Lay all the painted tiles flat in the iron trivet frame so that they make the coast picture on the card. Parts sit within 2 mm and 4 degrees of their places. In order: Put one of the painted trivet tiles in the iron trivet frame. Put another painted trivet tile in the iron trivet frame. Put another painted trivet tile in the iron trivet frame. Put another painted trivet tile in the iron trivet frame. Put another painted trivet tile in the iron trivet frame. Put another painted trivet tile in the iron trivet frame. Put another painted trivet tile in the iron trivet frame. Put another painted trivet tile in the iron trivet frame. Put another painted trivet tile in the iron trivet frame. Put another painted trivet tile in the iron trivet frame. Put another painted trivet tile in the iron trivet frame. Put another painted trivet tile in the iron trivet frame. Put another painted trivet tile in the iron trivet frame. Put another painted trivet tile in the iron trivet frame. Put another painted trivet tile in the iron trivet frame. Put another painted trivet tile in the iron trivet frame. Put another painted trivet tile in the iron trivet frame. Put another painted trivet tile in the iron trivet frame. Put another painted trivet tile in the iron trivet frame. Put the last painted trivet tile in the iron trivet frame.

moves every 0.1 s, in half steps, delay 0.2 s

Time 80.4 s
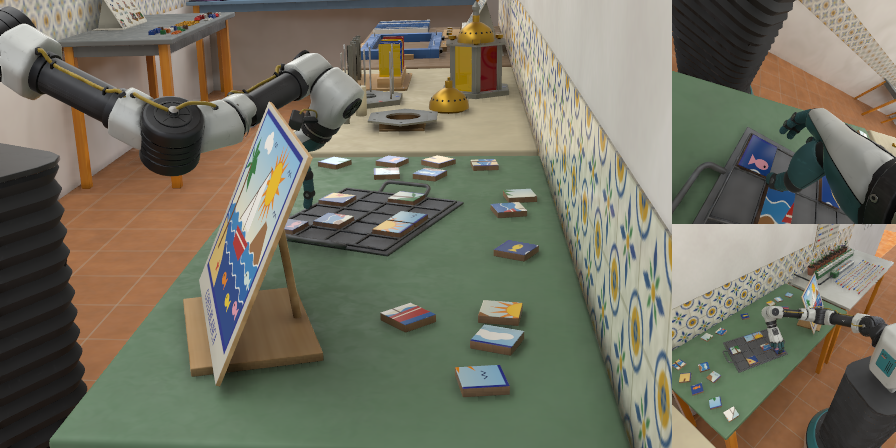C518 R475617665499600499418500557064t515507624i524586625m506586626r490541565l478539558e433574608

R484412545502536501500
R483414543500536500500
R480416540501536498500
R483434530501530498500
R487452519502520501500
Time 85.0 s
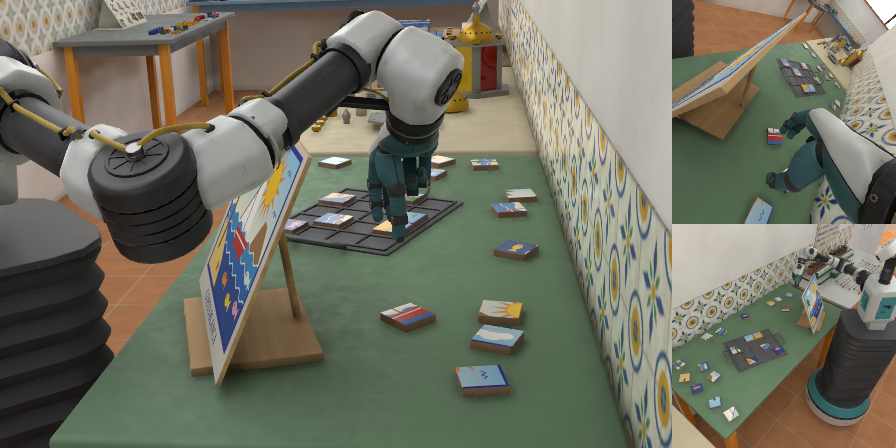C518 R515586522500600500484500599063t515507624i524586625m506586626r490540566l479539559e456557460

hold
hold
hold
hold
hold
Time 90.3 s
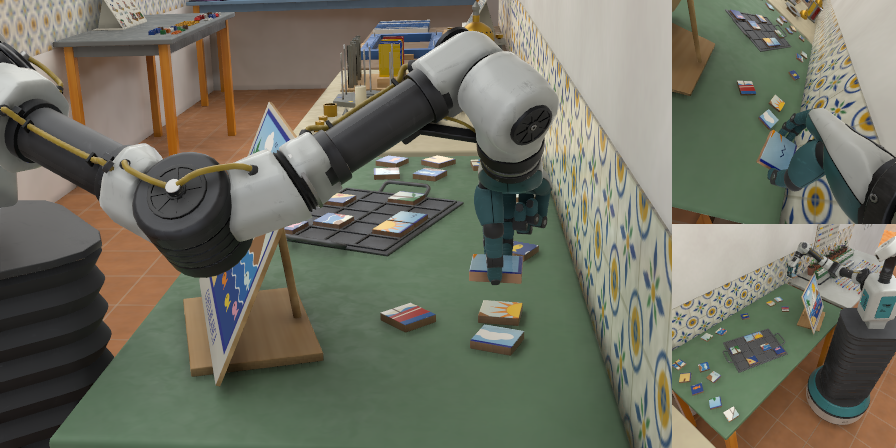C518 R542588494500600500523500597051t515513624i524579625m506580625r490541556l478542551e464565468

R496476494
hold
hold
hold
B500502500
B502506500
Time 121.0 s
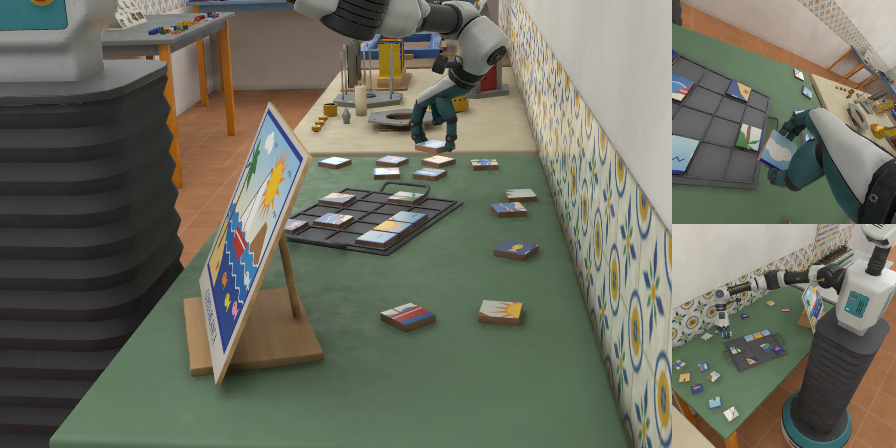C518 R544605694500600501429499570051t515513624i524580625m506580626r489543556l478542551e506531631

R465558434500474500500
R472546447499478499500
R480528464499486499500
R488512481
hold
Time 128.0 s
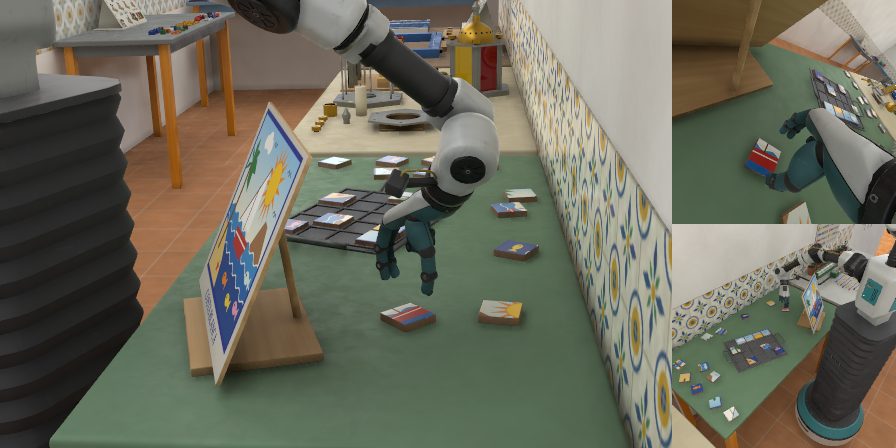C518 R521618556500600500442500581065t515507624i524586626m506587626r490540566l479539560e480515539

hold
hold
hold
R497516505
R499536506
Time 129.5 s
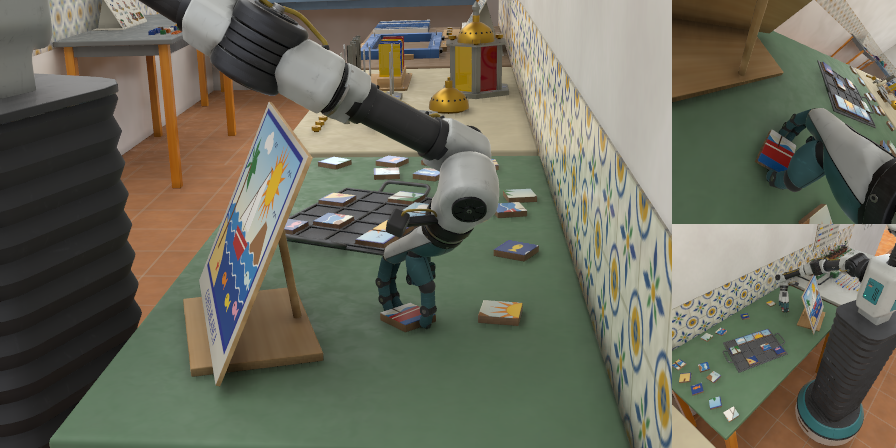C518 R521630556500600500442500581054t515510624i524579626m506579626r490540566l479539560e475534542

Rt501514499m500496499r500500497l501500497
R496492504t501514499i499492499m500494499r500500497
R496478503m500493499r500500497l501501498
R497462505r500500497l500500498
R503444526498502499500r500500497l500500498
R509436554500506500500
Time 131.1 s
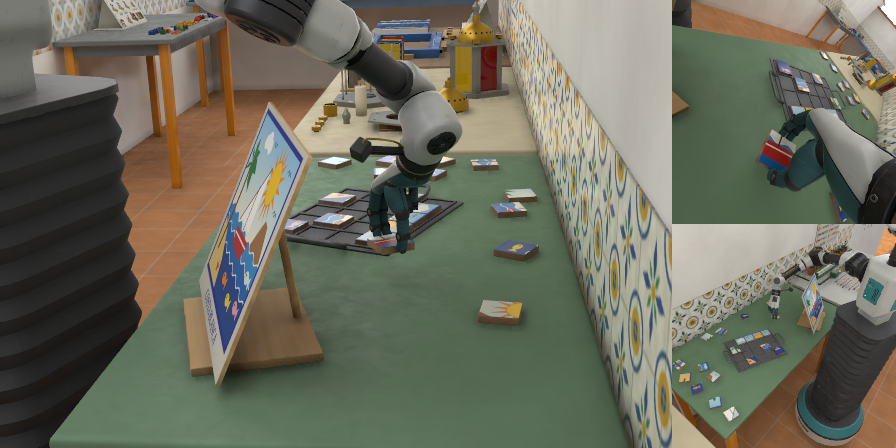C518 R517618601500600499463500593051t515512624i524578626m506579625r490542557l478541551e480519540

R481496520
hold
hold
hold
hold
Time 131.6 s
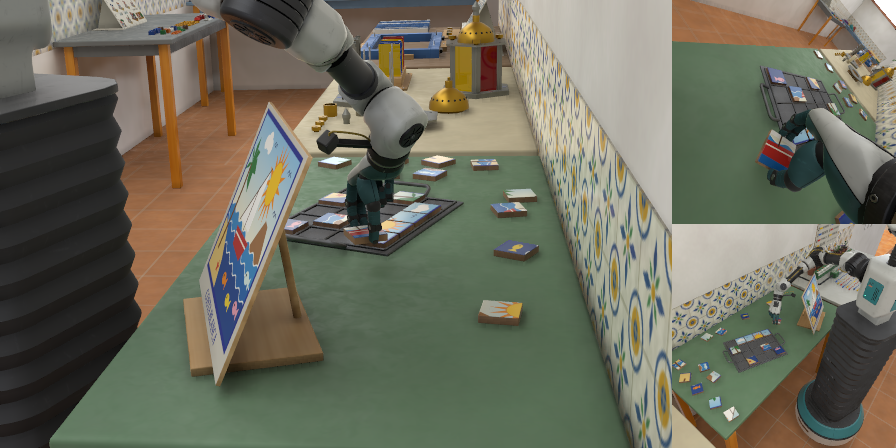C518 R509618611499600500469500595051t515512624i524578626m506579625r490542556l478541551e480520539

hold
R499498497
R501500498
hold
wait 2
B501500500
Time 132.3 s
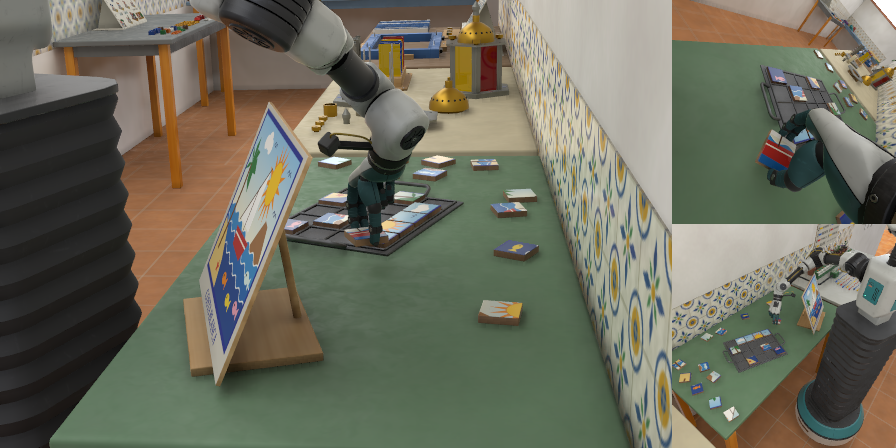C518 R509618610499600500469500595051t515512624i524578626m506579625r490542556l478541551e479521539

B507502503
B517505509
R500496504498500499500 B529508514
B538510518
B544512521
R499500506 B547513523
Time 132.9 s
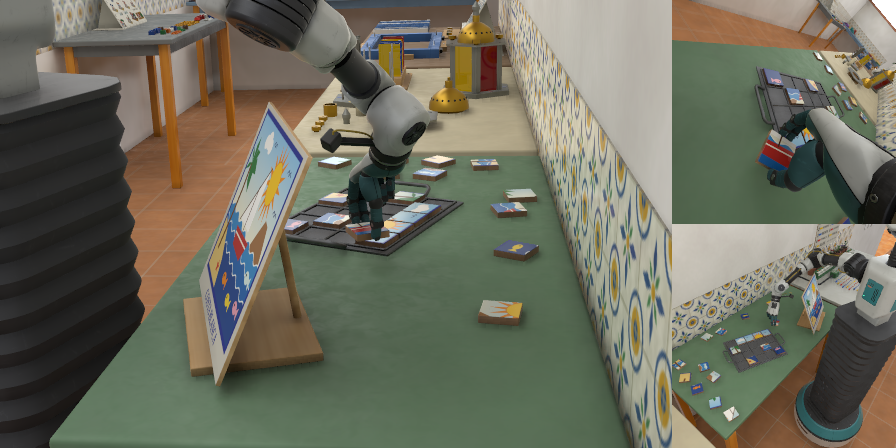C518 R510618618500600500467499594051t515512624i524578626m506579625r490542556l478541551e482521548

Rt502514499r499501500 B547513523
B544512521
B537511518
B528508514
B517504509
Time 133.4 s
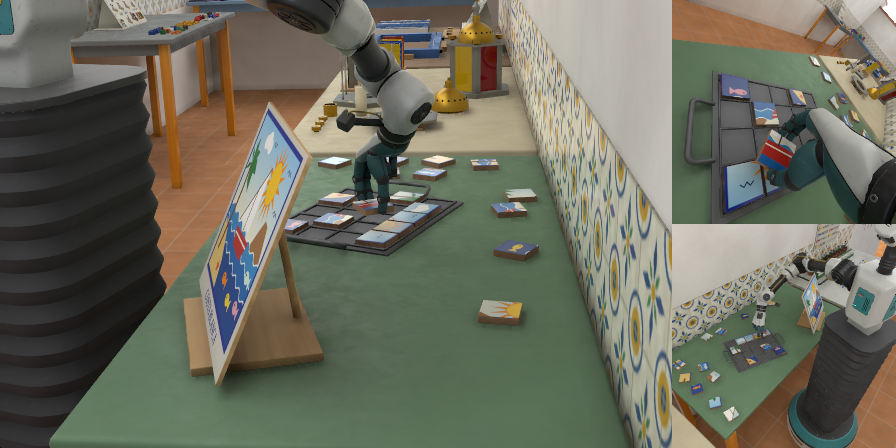C518 R513618654500600499460500592051t516512624i524578626m506579625r490543556l478541551e491520580

B508502504
B508501504
B517502507
B529504512
B538506517
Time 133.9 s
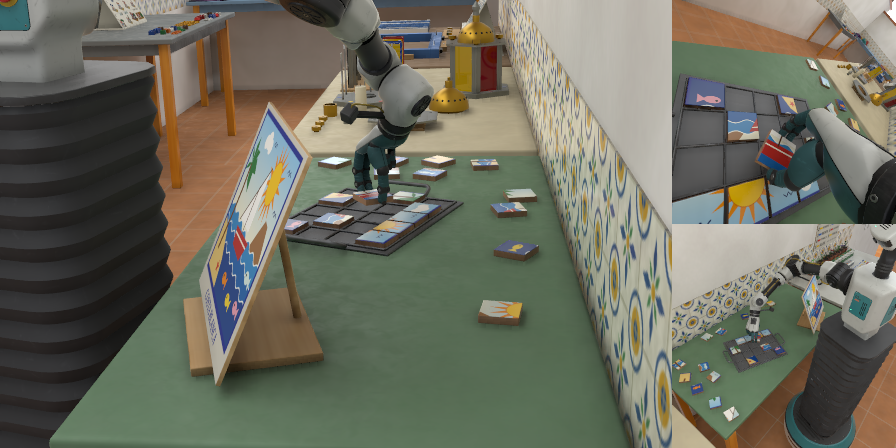C518 R513618666500600500457500590051t516512625i524578626m506579625r489543556l478541551e493520593

B544506520
B548507521
B547507521
B544507520
B538505517
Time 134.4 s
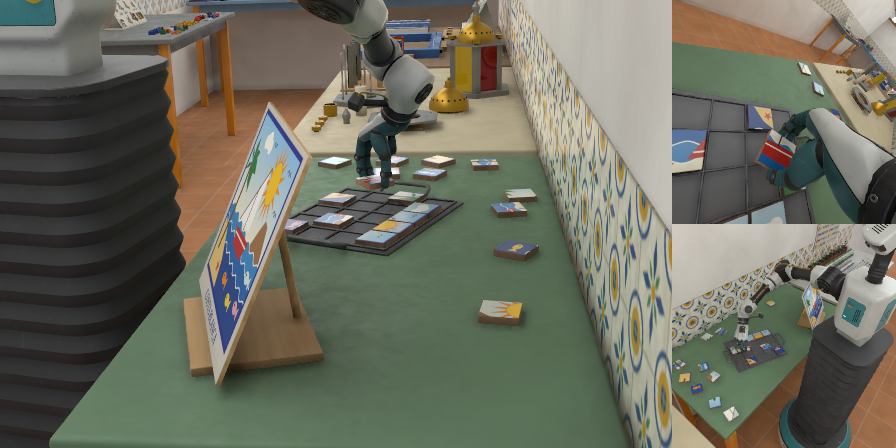C518 R516618694500600500452500588051t516512625i524578626m506579625r489543556l478541551e499521618

B530504514
B519503509
B509501504
Rt500514498m500495499
hold
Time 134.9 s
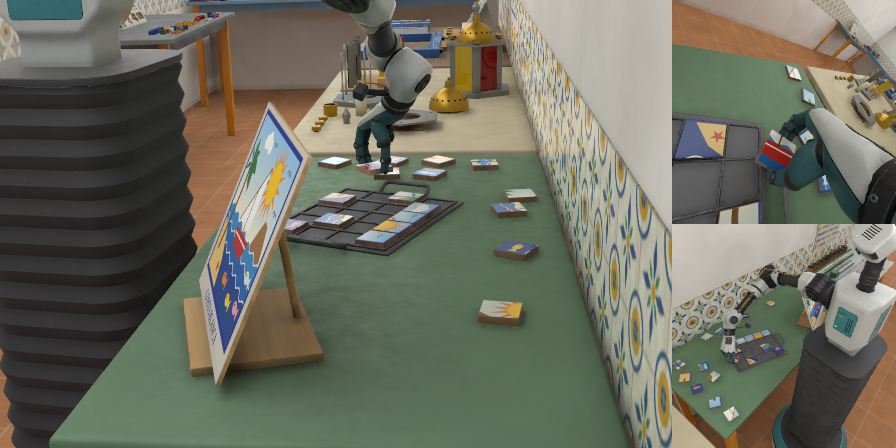C518 R516618719500600499447500585051t516512625i524578626m506579625r489543556l478541551e504520643

hold
hold
hold
R502496510500510500500
R507496516500520500500
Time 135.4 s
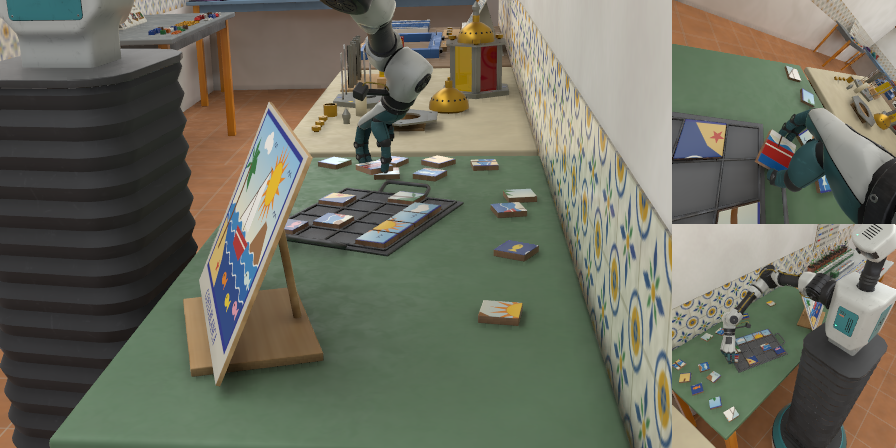C518 R516618719500600500447500585051t516512624i524578626m506579625r489543556l478541551e504520643

R510498519500532500500
R510498522500536500500
R511496520500538500500
R510496519500534500500
R505496515498532499500
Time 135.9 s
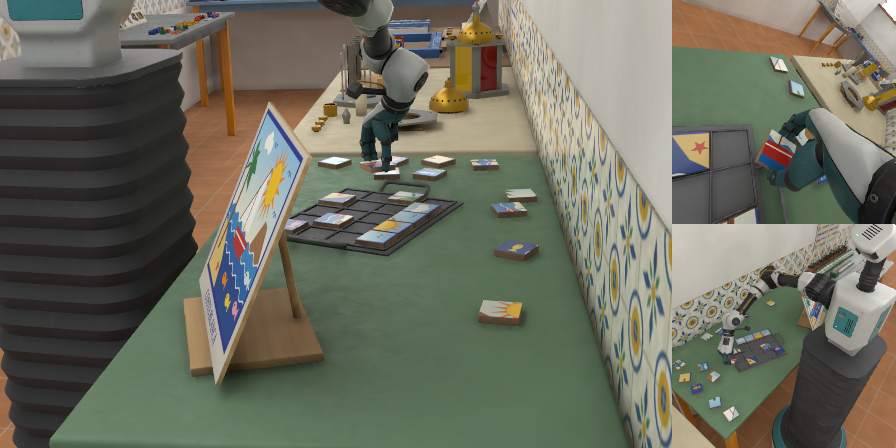C518 R518618722499600500464500593051t516512624i524578626m506579625r489543556l478541551e504522642

R504498514498530499500
R504496511501530498500
R505496510501530498500
R503496508500532500500
R501496508500532500500
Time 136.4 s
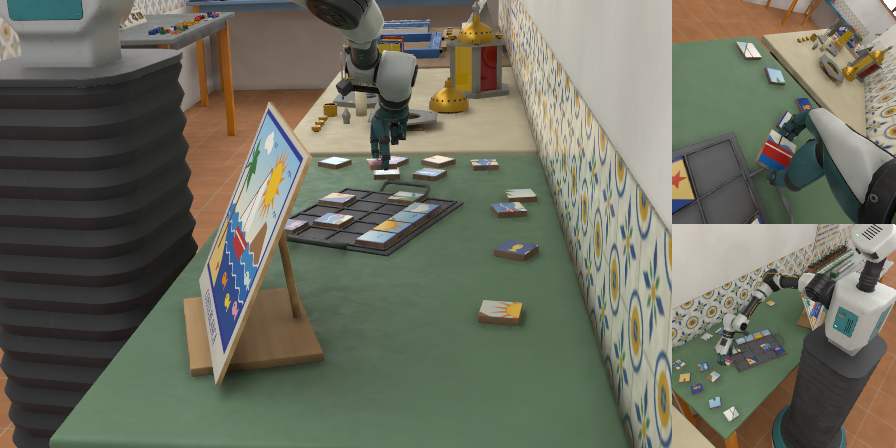C518 R521618726499600499491501600051t516512624i524578626m506579625r489543556l478541551e501526639

R500496506501534498500
R500496503501534498500
R500498500500536500500
R500498497500538500500
R498496496500542500500
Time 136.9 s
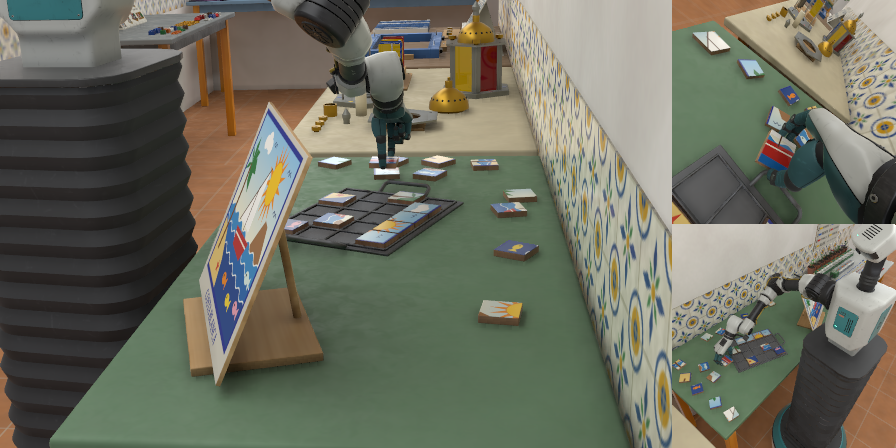C518 R522618728499600500520500598051t516512624i524578626m506579625r489543556l478541551e496533635

R497496492500546500500
R495496488500550500500
R493498481500554500500
R488498474500558500500
R486498467498560499500
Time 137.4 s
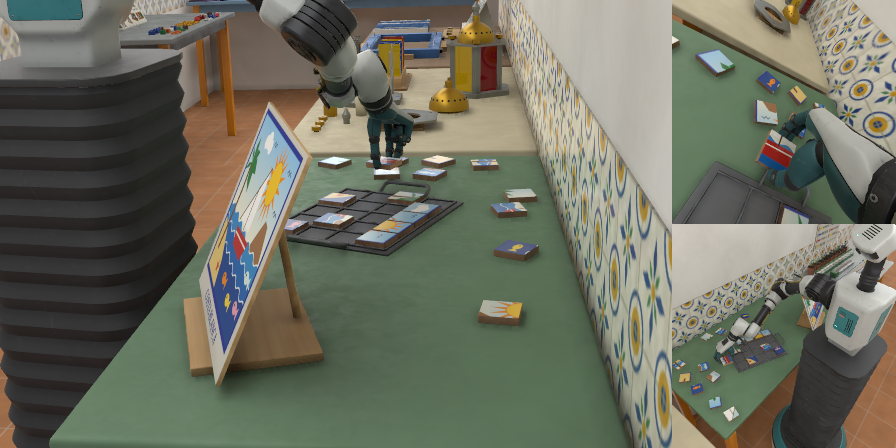C518 R522618726499600500554500584051t516512624i524578626m506579625r489543556l478541551e491540632

R481498460498560499500
R478498455500562500500
R476498448500562500500
R473498442499562502500
R469498434497560500500
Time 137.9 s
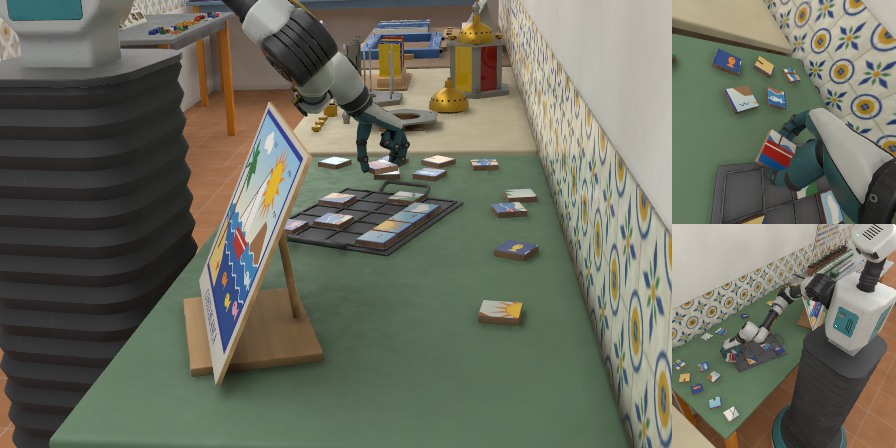C518 R518618717500600501589500545051t516512624i524578626m506579625r489543556l478541551e483547628

R465498428497560500500
R461502422499562502500
R460504415499562502500
R456510407499562502500
R456516407497558500500
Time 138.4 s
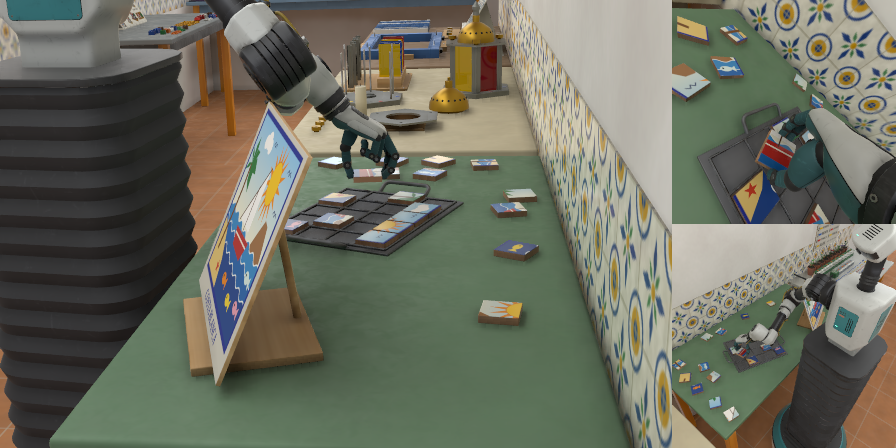C518 R511618699500600501600500494051t516512624i524578626m506579625r489543556l478541551e475550622

R463522426499546502500
R475520455499528502500
R487512481499512502500
hold
hold
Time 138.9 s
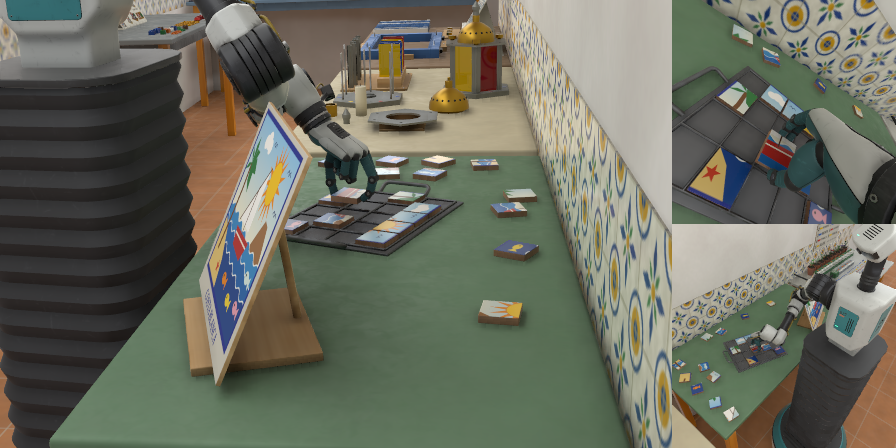C518 R503622679500600501588500452051t516512624i524578626m506579625r489543556l478541551e467550615

hold
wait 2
R499498504
hold
R499498504
hold
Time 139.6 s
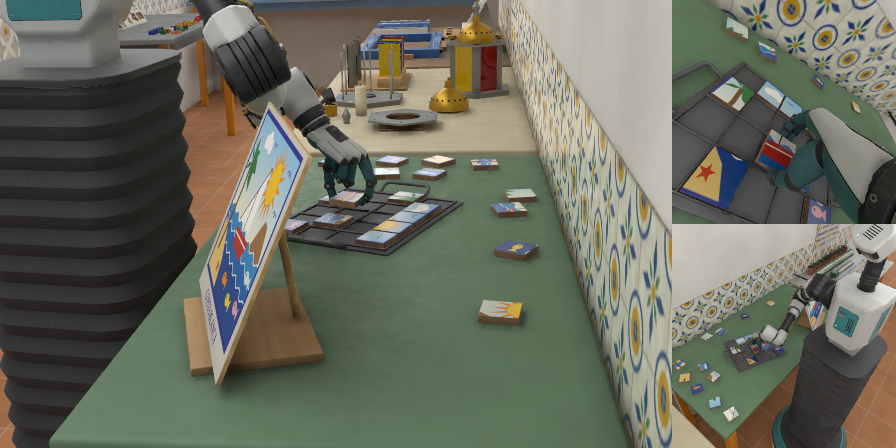C518 R502623679500600501587501451051t516512624i524578626m506579625r489543556l478541551e466550615

hold
R498512499498502499500
R497526495496502499500
R495526496
R497516500
R500506503501500498500
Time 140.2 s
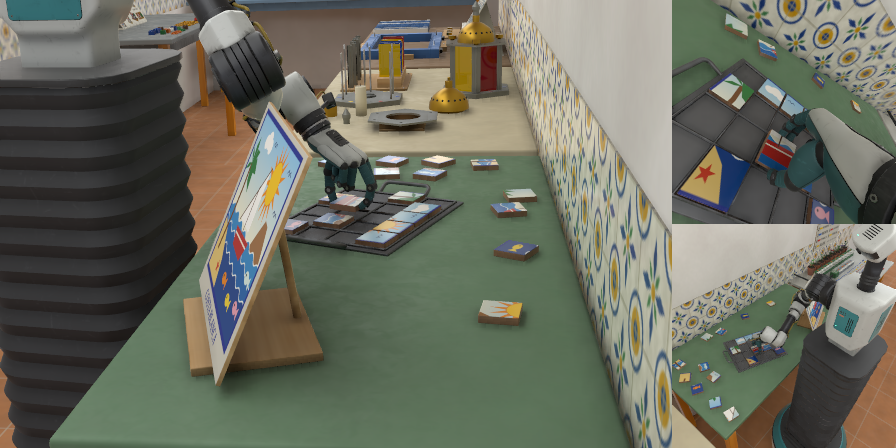C518 R502626678500600500587500450051t516512624i524578626m506579625r489543556l478541551e463554616

R499504502t500510499i500494499m500496500
Rt500504500i500498500m500499500
Rt500499500i500501500m500501500
Rt500497500i500503500m500504500
Rt500495500i500505500m500505500
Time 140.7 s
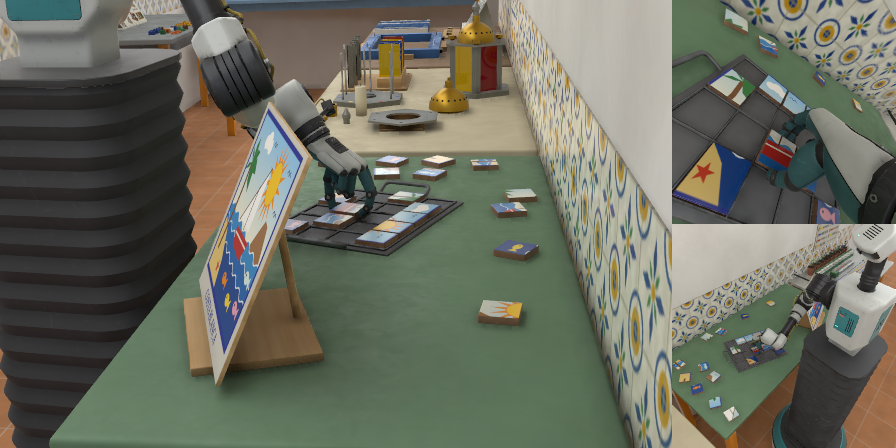C518 R502628678501600499587499450052t516512624i524579625m506579625r489543556l478541551e460556616

Rt500495500i500507500m500507500r500499502l500499504
Rt500498500m500504500r500498506l500499503
Ri500502500r500499504l501498505
R500494503l501500503
R502480504r500500502l500501503
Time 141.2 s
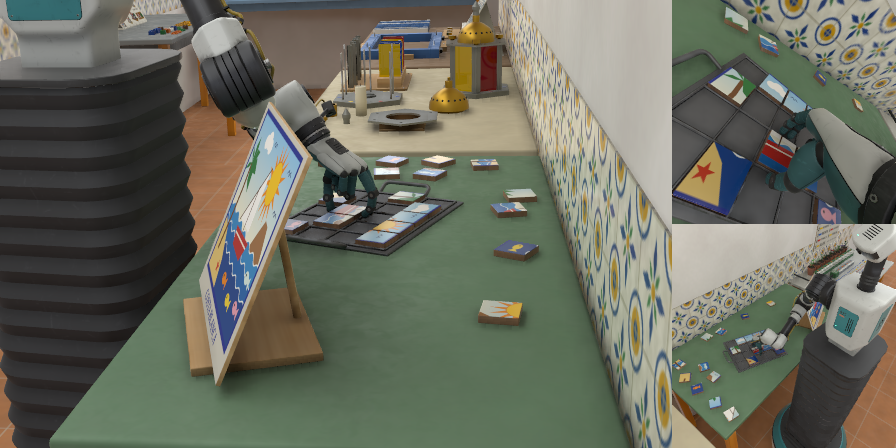C518 R502629678501600500587499450065t515506624i524586626m506586625r490542559l478541553e460556616

R509464508l500500503
R536450523500494500500r500500502l500500502
R568450537499488502500r500500502
R595462550499482502500r500500502l501500501
R609480551500480500500
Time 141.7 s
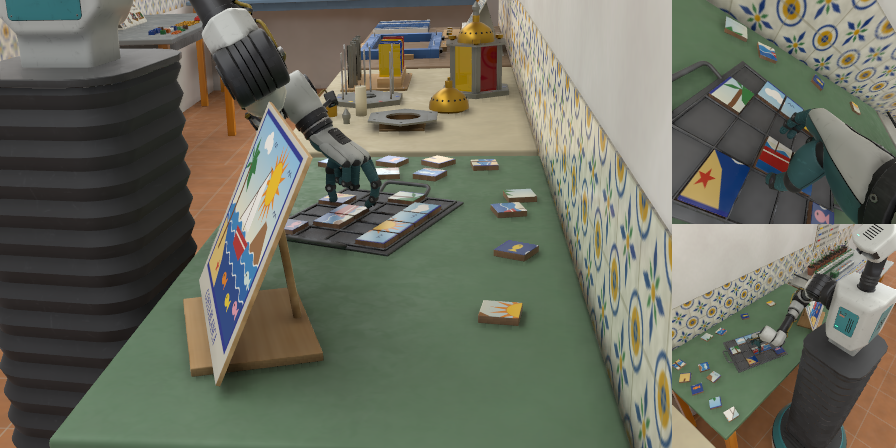C518 R505623679501600500587499451065t515507624i524587626m506586625r490541563l478540558e469550616

R616490547500478500500r500500501l501499501
R618494538500476500500r500499501
R623494526500474500500
R626496513501472498500
R625496496501470498500
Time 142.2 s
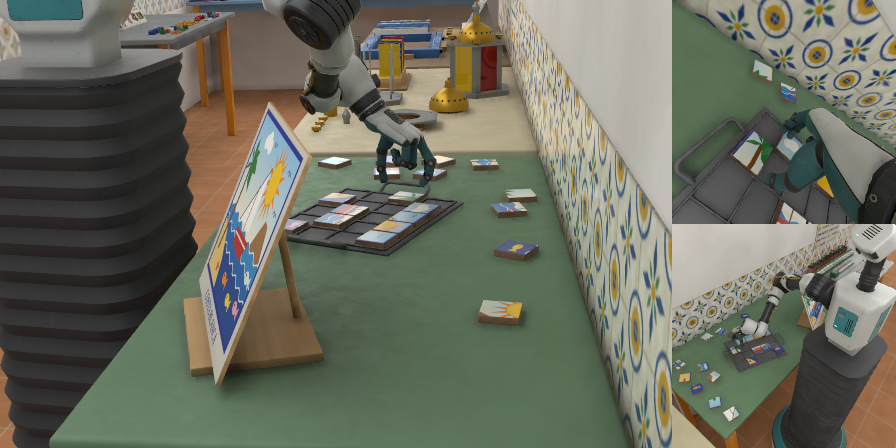C518 R532618691500600499595500467065t515507624i524587626m506586625r490541565l479539560e494531629

R619496478501468498500
R610496458500468497500
R596498443500470497500
R577506435501474498500
R560516433500478500500
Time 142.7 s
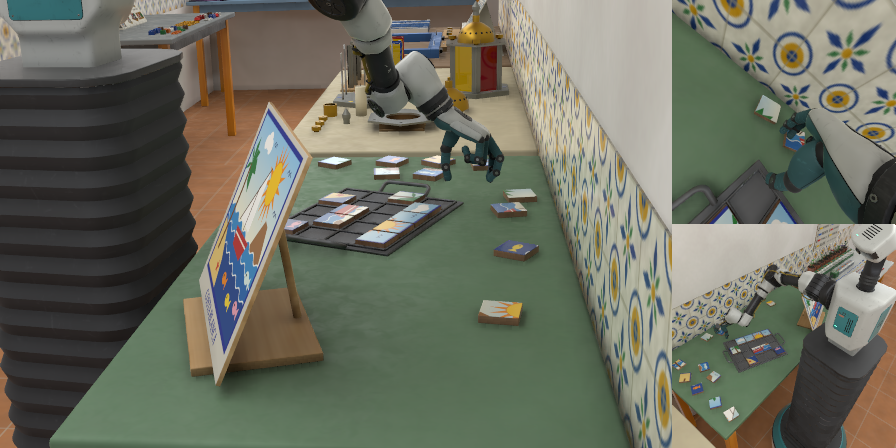C518 R563618689500600500600500493065t515507624i524587626m506586625r490540566l479539560e502521636

R533522449498484499500
R512520474
R499512492
hold
hold
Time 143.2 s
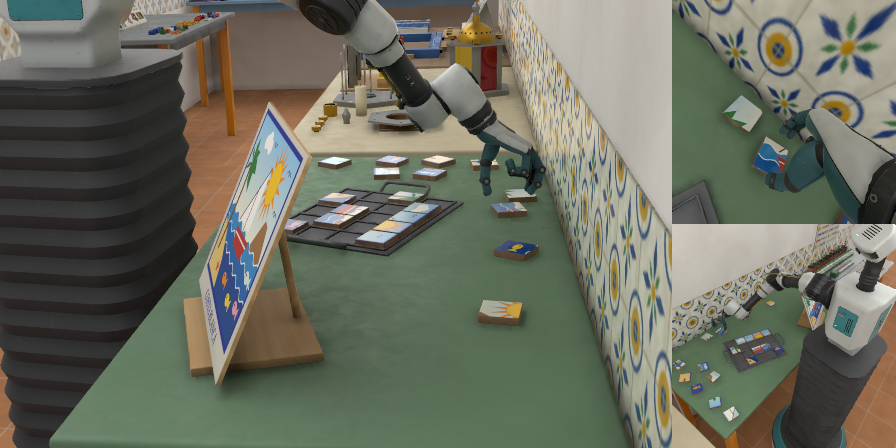C518 R577622677500600500600500509064t515507624i524587626m506586625r490540566l479539560e498528634

hold
hold
hold
R494494500
R493492499
hold
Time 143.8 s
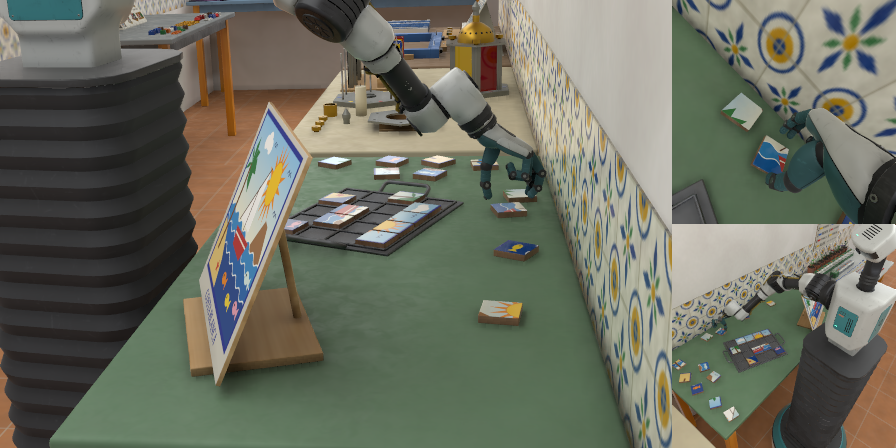C518 R577623676500600500600500509064t515507624i524587626m506586625r490540566l479539560e497530634

hold
hold
R497512497502500501500
R497528497
R496534499
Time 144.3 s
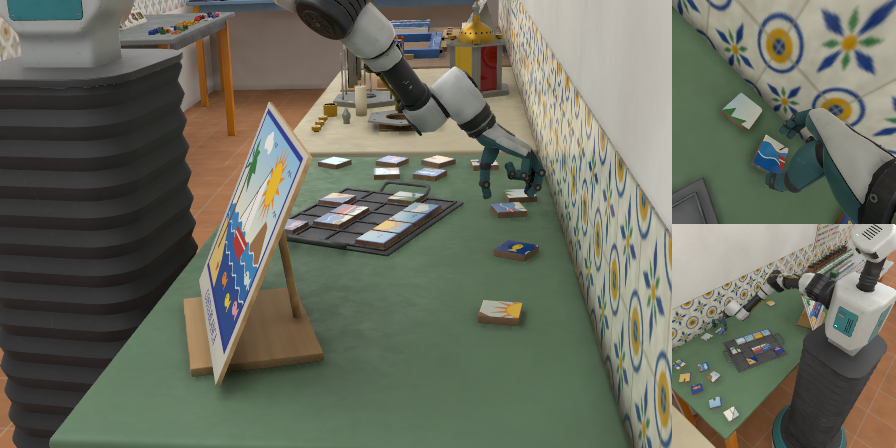C518 R577623676500600500600500509064t515507624i524587626m506586625r490540566l479539560e498529634

R496524502
R496512502
hold
hold
Rt500505500i500495500m500495500
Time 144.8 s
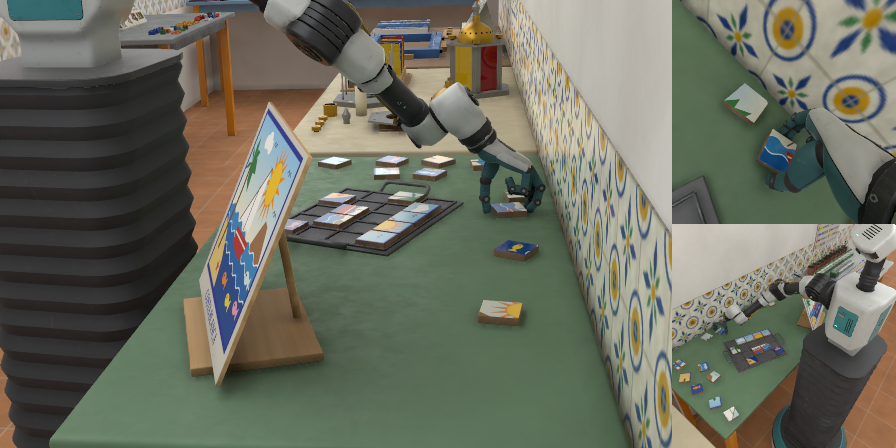C518 R577630676499600500600501509064t515507624i524587626m506586625r490540566l479539560e493539636

Ri500490500
Rt500505500i500496500m500495500
R496494502500498500500t499505500i500501500m500495500
Rt499500500i500499500m500499500
Rt500505500i499495500m500498500l500500499
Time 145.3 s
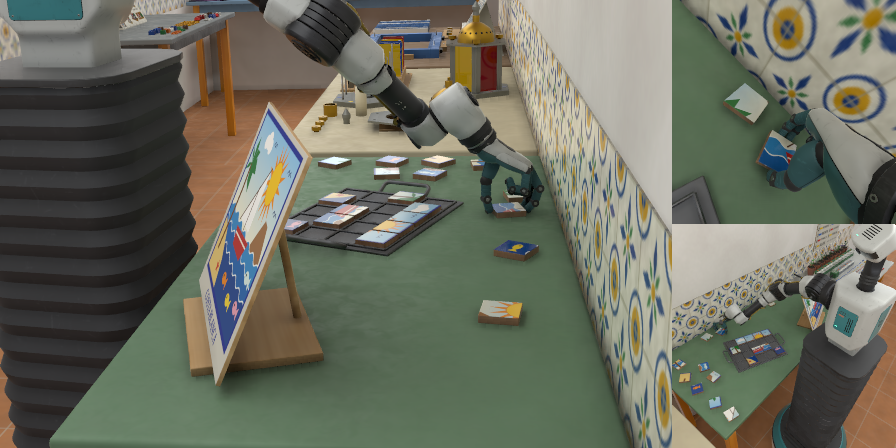C518 R577630676500600500600500509055t515511624i524581626m506581625r490540566l479539560e493540636

R497496503t501510499i499493499m500496499r500500497l500500497
Rt501513499i499493499m500494499l501500497
R497492500r500500497
R497478500t501514499i500492499m500493499r500500497l501501498
R496460505l501500498
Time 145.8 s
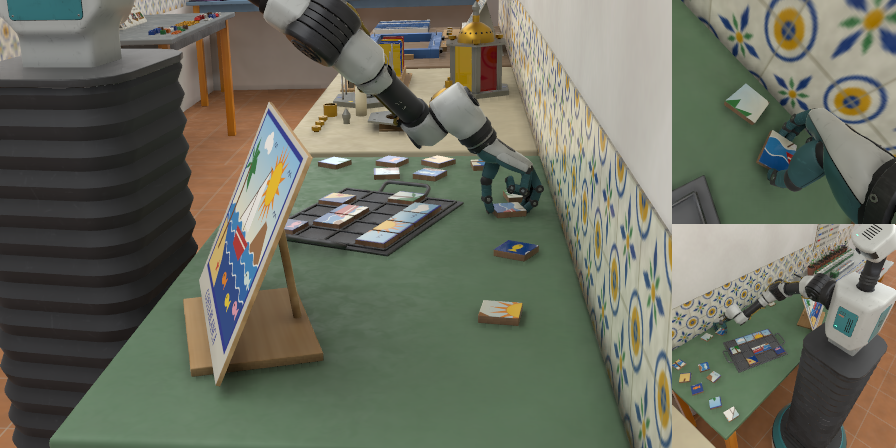C518 R577630676499600500599501510052t515513624i523579625m506580625r490540563l479539557e493540636

R486444522500506500500r500500497l500500498
R475438542499512502500r500501497l500500498
R457452566499518504500
R441468578500522506500r500501498l500501498
R425482581500526506500
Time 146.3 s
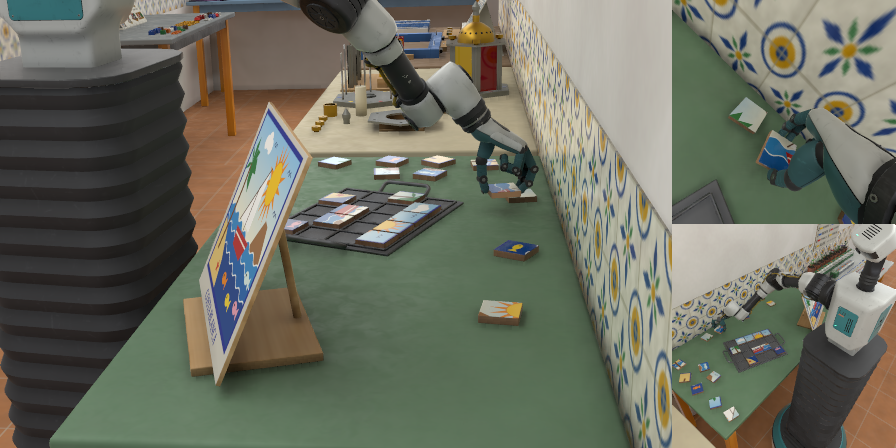C518 R574620681499600500600501505051t515513625i524579625m507579625r490541559l479540554e499526634

R416490570500526506500
R401496557501528508500r500501499l500501499
R390496542501530508500
R383496523500530506500
R380496505500530506500r500501499l500501499
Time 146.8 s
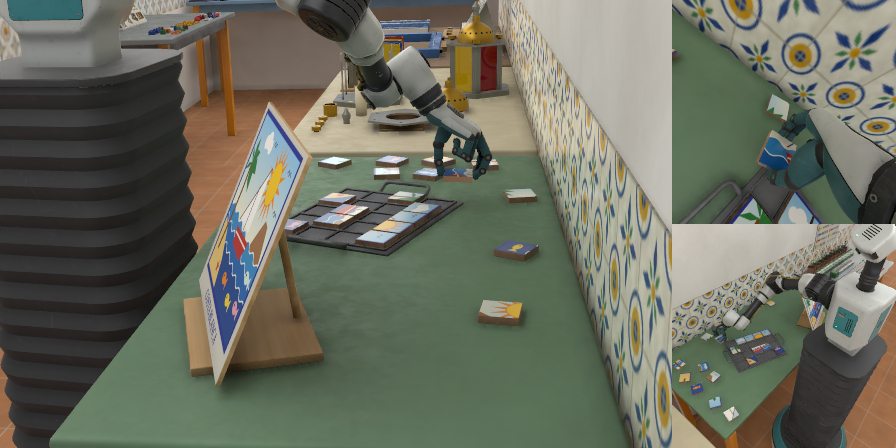C518 R554618698494600502598506482051t515513625i524579625m507579625r490542557l478541552e498530636

R379498488502528507500
R382500478502526507500
R385508468500522506500
R392514463500520506500
R421520469500514506500
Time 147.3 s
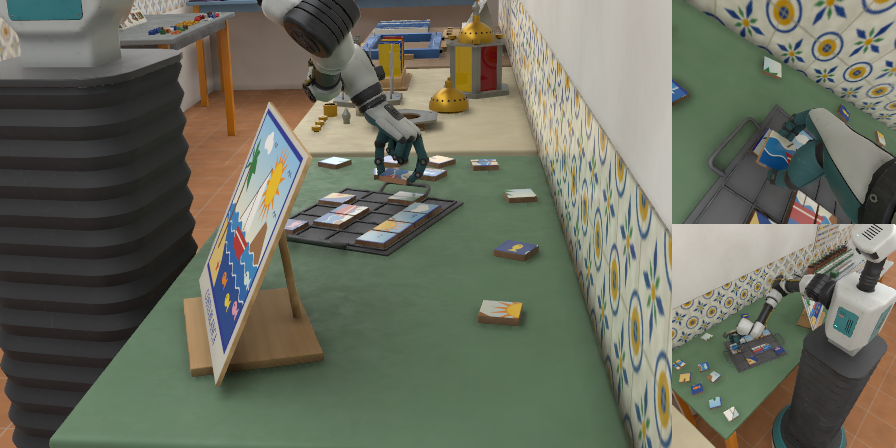C518 R524618697491599505591510459051t515513625i524579625m507579625r490543556l478542551e493535631

R453522481500508503500
R481514494
R493506499499502502500
hold
hold
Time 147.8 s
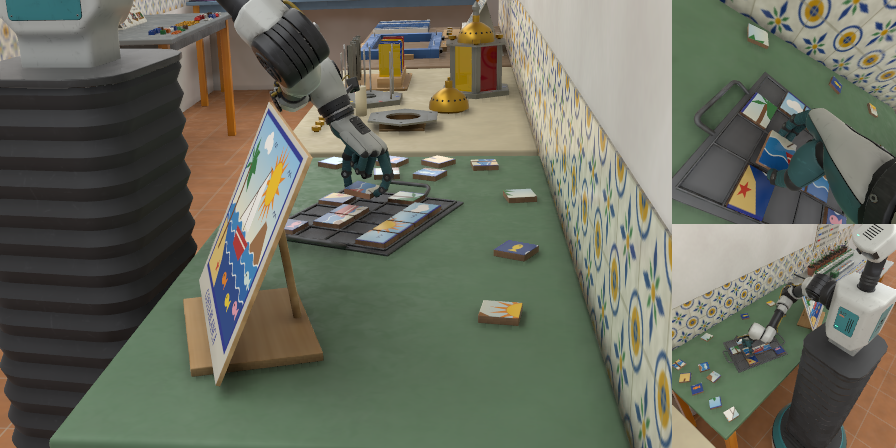C518 R510622691489599507586513451051t515513625i524579625m507579625r490543556l478542551e481546624

hold
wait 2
R499500504
R500500506t502514498
hold
hold
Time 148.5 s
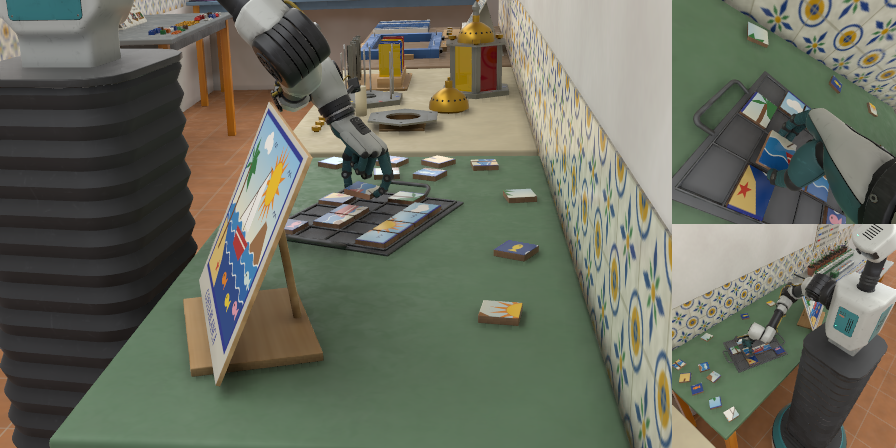C518 R510622691489599507586513451051t515513625i524579625m507579625r490543556l478542551e481546624

hold
R500510500
R501522498
R500524500500502500500
R499514502
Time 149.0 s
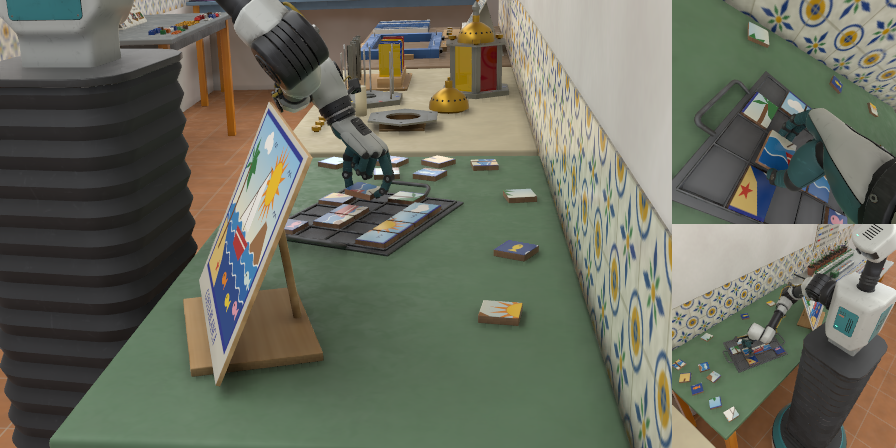C518 R510623691489599507586513451051t516513624i524579625m507579625r490543556l478542551e480547624

R500506503
R499504502t500511499i499494500m499496499
Rt500504500i500498500m500498500
Rt500499500i500501500m500501500
Rt500497500i500503500m500503500
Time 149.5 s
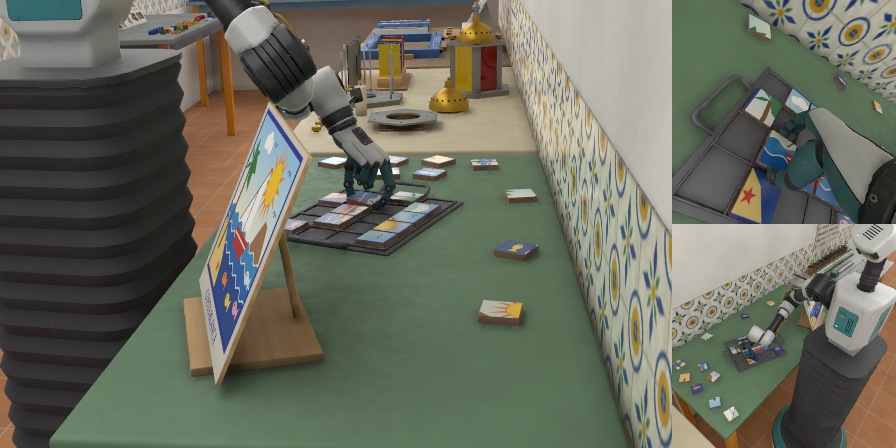C518 R511627691488599507586513450051t516513624i524579625m506579625r490543556l478542551e475552625

Rt500495500i500505500m500505500
Rt500495500i500506500m500506500r500500503l501498502
Rt499497500m500504500r500499504l501497504
Rt499500500r500498507l500499504
R500494503r500499504l500499503
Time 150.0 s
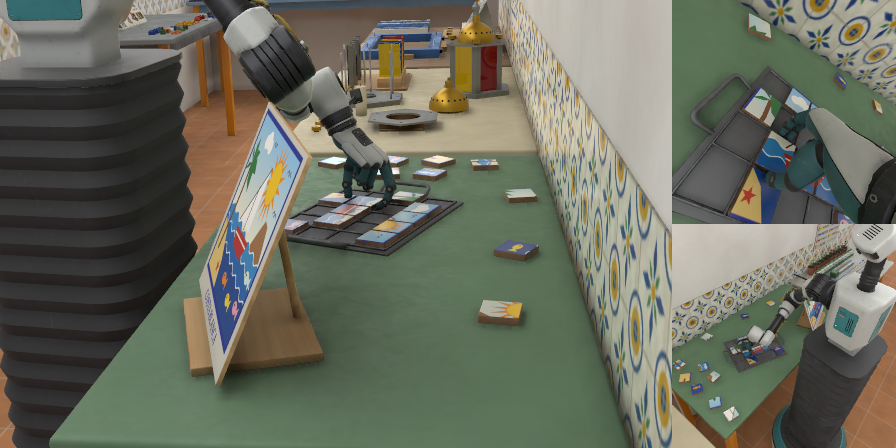C518 R510628691489599507586513450062t516507624i524584626m506585625r490543557l478542551e475552625

R505480504r500500503
R512464505498496499500r500500502l500500502
R532458506498492499500l500500502
R553460506498488499500r500500502
R576466510498484496500r500500502l501500502
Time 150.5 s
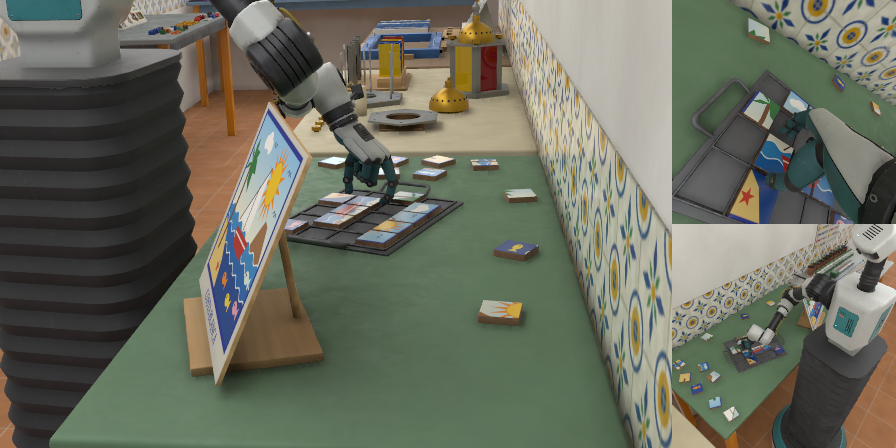C518 R512624691489599506586513451064t515507624i524586626m506586625r490541563l478539556e479548625

R600478512497478495500
R618490517497474495500r500499501
R626494516498472493500l500500501
R623494513498472493500
R618494509498472493500
